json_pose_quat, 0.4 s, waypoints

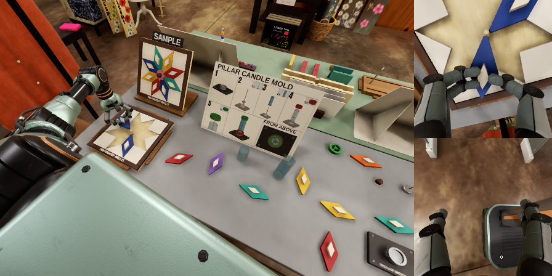R -110 -312 631, -60 16 -78, -2 98 22, 126, tips 0 -75 146, 12 74 147, -12 74 147. L 380 662 893, 0 -14 -99, -96 28 -4, 12, tips 0 17 130, 12 -12 131, -12 -12 131. Base. Head 32 55. Camera 112 40 1553, 49 30 -82, 53 -85 0
{"right": {"position": [-0.110, -0.312, 0.631], "rotation": [0.314, 0.045, -0.943, -0.099], "gripper": 0.126, "thumb": [0.000, -0.075, 0.146], "index": [0.012, 0.074, 0.147], "middle": [-0.012, 0.074, 0.147]}, "left": {"position": [0.380, 0.662, 0.893], "rotation": [0.045, 0.596, -0.800, 0.056], "gripper": 0.012, "thumb": [0.000, 0.017, 0.130], "index": [0.012, -0.012, 0.131], "middle": [-0.012, -0.012, 0.131]}, "base": [0.000, 0.000, 0.000], "head": [0.557, 0.960]}

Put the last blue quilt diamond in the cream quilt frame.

{"left": {"position": [0.379, 0.664, 0.890], "rotation": [0.050, 0.597, -0.799, 0.050], "gripper": 0.000, "thumb": [0.000, 0.011, 0.127], "index": [0.012, -0.006, 0.127], "middle": [-0.012, -0.006, 0.127]}, "base": [0.000, 0.000, 0.001]}
